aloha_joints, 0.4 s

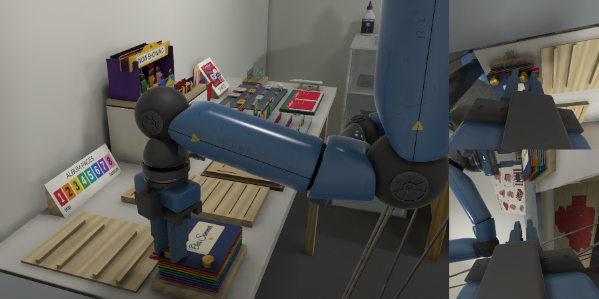R joints -27 -29 100 88 -62 -22, 202 71 109, -3 98 -18, 10 -17 -98, 13. L joints 20 -11 115 0 -104 65, 348 310 79, 0 0 -100, 100 -10 0, 25. Torso joints 760. Base. Camera -43 731 509, 51 -75 -42, -82 -57 0
[0.341, -0.194, 2.012, 0.003, -1.814, 1.132, 0.26, -0.480, -0.505, 1.741, 1.542, -1.090, -0.380, 0.14, 0.760, 0.000, 0.000, 0.000]

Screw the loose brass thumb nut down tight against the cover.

[0.338, -0.195, 2.011, 0.000, -1.812, 2.005, 0.26, -0.480, -0.505, 1.741, 1.542, -1.090, -0.380, 0.14, 0.760, 0.000, 0.000, 0.000]
